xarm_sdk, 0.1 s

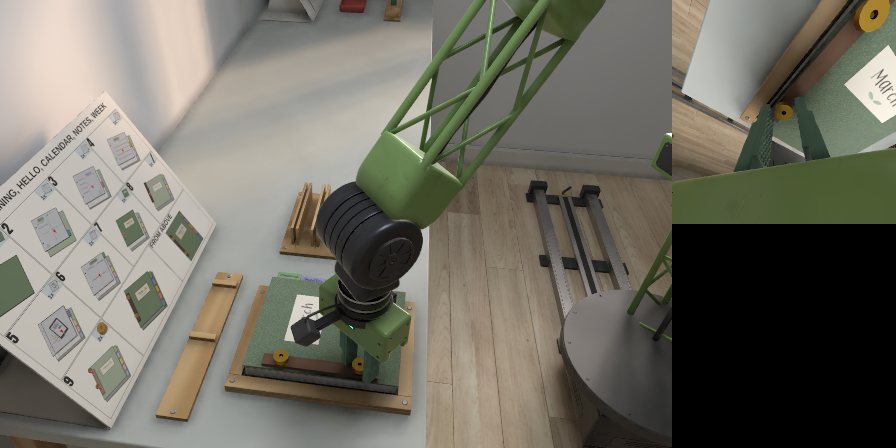R 943 155 42, 0 0 -100, 43 -90 0, 29. Base. Camera 1116 551 659, -25 -72 -64, -95 32 1
arm.set_servo_cartesian([943.2, 155.2, 42.2, 179.9, -0.2, 25.6])
arm.set_gripper_position(234)
base.move(0.0, 0.0, 0.0)

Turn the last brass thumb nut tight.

arm.set_servo_cartesian([943.3, 155.2, 42.2, 179.9, -0.2, 46.1])
base.move(0.1, 0.0, 0.0)
